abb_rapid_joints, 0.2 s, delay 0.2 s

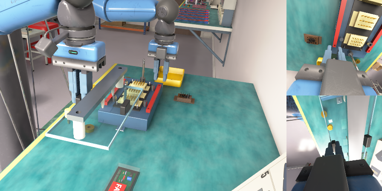R joints 8 -16 127 0 -111 -99, 321 -250 162, 0 0 -100, 100 3 0, 11. L joints -14 0 97 0 -97 -74, 427 128 81, 0 0 -100, -100 -3 0, 21. Torso joints 822. Base. Camera 565 -693 425, -21 87 -45, 96 26 6
T_ROB_R: MoveAbsJ [7.7,-16.3,127.2,-0.2,-110.8,-99.3], vmax, fine, tool0;
T_ROB_R: g_MoveTo 11.4;
T_ROB_L: MoveAbsJ [-14.0,0.0,97.0,0.0,-96.8,-74.3], vmax, fine, tool0;
T_ROB_L: g_MoveTo 20.9;
Set_torso [821.6];
Set_base [0.0,0.0,0.0];

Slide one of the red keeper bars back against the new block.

T_ROB_R: MoveAbsJ [7.8,-16.6,127.6,-0.2,-110.7,-99.3], vmax, fine, tool0;
T_ROB_R: g_MoveTo 0.0;
T_ROB_L: MoveAbsJ [-14.1,0.1,92.5,0.0,-92.3,-74.3], vmax, fine, tool0;
Set_base [-0.1,0.0,0.0];
